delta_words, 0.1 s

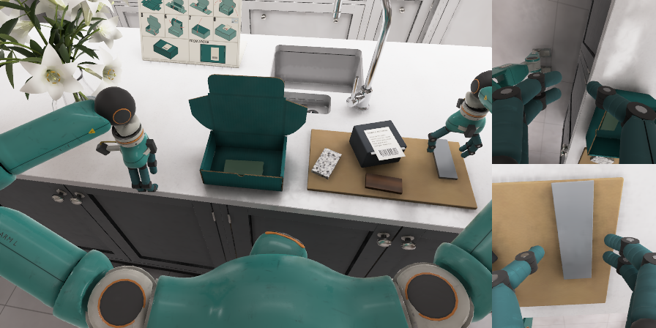R 555 766 611, 2 100 0, 99 -2 -16, 72, tips 0 -45 146, 12 44 147, -12 44 146. L -263 646 456, 1 100 0, 2 0 100, 30, tips 0 24 145, 12 -22 146, -12 -23 146. Base. Camera 824, -4 80 60, 100 5 0

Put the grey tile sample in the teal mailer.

R down 22 tipaway 0 open 1t500500500i500500500m500500500 L right 0 open 1t500500500i500500500m500500500 B500500500
